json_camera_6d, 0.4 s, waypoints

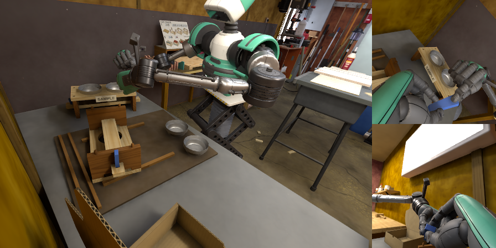R -203 -215 722, 52 77 -36, -14 -34 -93, 0, tips 15 36 124, 17 57 126, 7 43 69, -10 40 61, -21 40 55. L -196 -176 699, 10 -21 97, 98 -17 -13, 4, tips 16 -33 124, 16 -59 125, 6 -45 66, -10 -42 58, -21 -41 53. Base. Camera 502, 11 -84 -53
{"right": {"position": [-0.203, -0.215, 0.722], "rotation": [0.842, -0.536, 0.067, -0.141, -0.339, -0.930], "gripper": 0.000, "thumb": [0.015, 0.036, 0.124], "index": [0.017, 0.057, 0.126], "middle": [0.007, 0.043, 0.069], "ring": [-0.010, 0.040, 0.061], "little": [-0.021, 0.040, 0.055]}, "left": {"position": [-0.196, -0.176, 0.699], "rotation": [-0.189, -0.964, -0.188, 0.977, -0.166, -0.131], "gripper": 0.004, "thumb": [0.016, -0.033, 0.124], "index": [0.016, -0.059, 0.125], "middle": [0.006, -0.045, 0.066], "ring": [-0.010, -0.042, 0.058], "little": [-0.021, -0.041, 0.053]}, "base": [0.000, 0.000, 0.000]}

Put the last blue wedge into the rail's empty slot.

{"right": {"position": [-0.203, -0.216, 0.722], "rotation": [0.842, -0.535, 0.068, -0.141, -0.339, -0.930], "gripper": 0.000, "thumb": [0.017, 0.051, 0.119], "index": [0.019, 0.040, 0.120], "middle": [0.007, 0.043, 0.066], "ring": [-0.010, 0.040, 0.058], "little": [-0.021, 0.040, 0.052]}, "left": {"position": [-0.196, -0.176, 0.699], "rotation": [-0.189, -0.964, -0.187, 0.977, -0.166, -0.132], "gripper": 0.006, "thumb": [0.016, -0.032, 0.124], "index": [0.016, -0.060, 0.125], "middle": [0.006, -0.044, 0.067], "ring": [-0.011, -0.042, 0.058], "little": [-0.021, -0.041, 0.053]}, "base": [0.000, 0.000, -0.001]}
